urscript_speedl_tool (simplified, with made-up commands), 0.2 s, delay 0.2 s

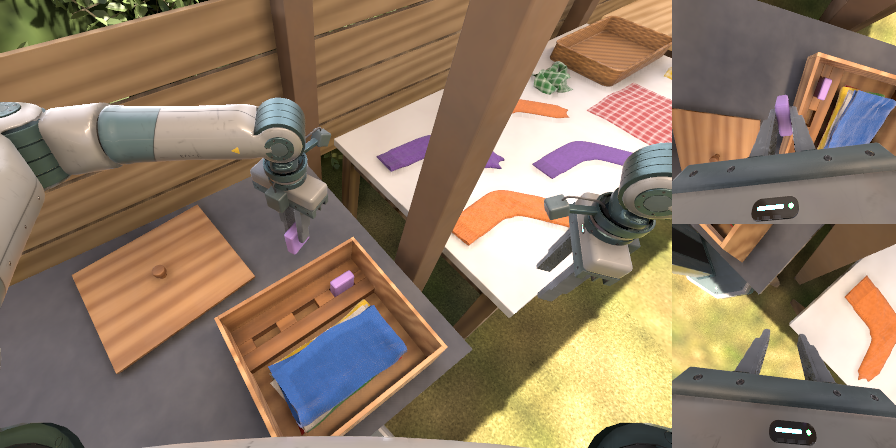R 381 547 267, 0 100 0, 30 0 95, 50. L -81 566 384, 0 100 1, 85 1 -53, 22. Base. Head 0 54. Camera 755, 0 81 58, 100 0 0

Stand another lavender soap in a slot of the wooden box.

right: speedl(in_tool([0.000, 0.000, 0.000, 0.00, 0.00, 0.00]), a=5)
right: rq_move(156)
left: speedl(in_tool([-0.082, 0.098, 0.026, 0.00, -0.01, 0.55]), a=5)
left: rq_move(220)
set_base([0.000, 0.000, 0.00])
set_head([0.00, 0.00])
